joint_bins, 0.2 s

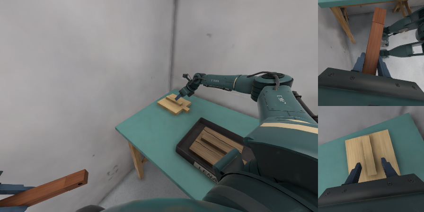R joints 97 69 -113 69 -69 42 -21, 584 -515 87, 55 12 -83, 22 -98 0, 58. L joints 29 61 -23 117 101 -91 123, 363 227 115, -9 -55 -83, -99 16 0, 34. Torso joints 350. Base. Head -31 37. Camera 104 -45 493, 68 -42 -60, -52 -85 0

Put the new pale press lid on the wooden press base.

120 121 129 122 132 122 127 92 128 128 128 128 128 128 128 53 128 128 128 128 128 128
